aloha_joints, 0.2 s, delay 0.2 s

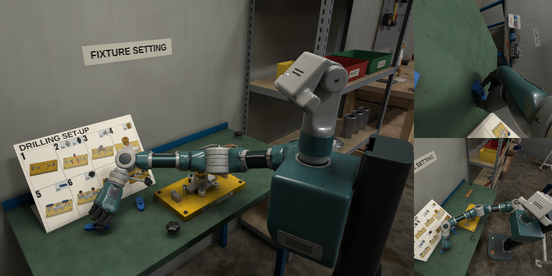R joints 72 -1 -63 43 101 -68 -114, 649 195 15, 41 40 -81, -69 73 1, 17, tips 15 24 124, 16 70 125, 6 43 74, -10 40 66, -22 39 60. Torso joints 619. Base. Camera -58 656 678, 48 -77 -42, -85 -53 0
[1.251, -0.026, -1.095, 0.752, 1.764, -1.193, -1.984, 0.18, 0.015, 0.024, 0.124, 0.016, 0.070, 0.125, 0.006, 0.043, 0.074, -0.010, 0.040, 0.066, -0.022, 0.039, 0.060, 0.619, 0.000, 0.000, 0.000]

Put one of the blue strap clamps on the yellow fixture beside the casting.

[1.251, -0.026, -1.095, 0.751, 1.765, -1.194, -1.984, 0.00, 0.015, 0.035, 0.122, 0.016, 0.058, 0.124, 0.006, 0.043, 0.072, -0.010, 0.040, 0.064, -0.022, 0.039, 0.058, 0.619, 0.000, 0.000, 0.000]
